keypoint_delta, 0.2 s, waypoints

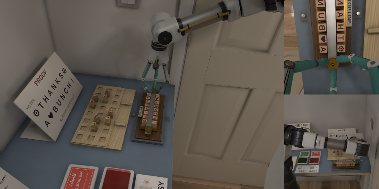R 84 637 799, 0 100 -1, -77 0 64, 19, tips 0 -14 199, 18 7 199, -10 11 199. Base. Camera 691, 3 64 77, 100 -5 0

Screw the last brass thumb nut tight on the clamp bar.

R499500499486499509515499492t500520493i470490488m519478489 B500500500
